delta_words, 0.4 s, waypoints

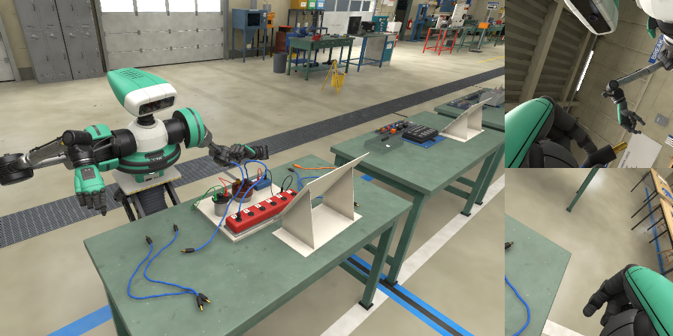R -440 597 797, 1 100 0, 52 -1 -85, 16, tips 15 25 124, 16 68 125, 6 44 74, -10 40 66, -21 39 60. L -77 648 1218, -44 29 -85, 54 84 1, 5, tips 16 -32 124, 16 -59 125, 6 -45 63, -10 -43 56, -22 -42 50. Base. Camera 917, 2 48 88, 100 -4 0

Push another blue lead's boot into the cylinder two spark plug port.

R right 0 close 1t500500500i500500500m500500500r500500500l500500500 L right 16 down 23 away 26 tipaway 3 ccw 7 tipright 20 close 5t499486496i502513496m500500500r500500500l500500500 B500500500
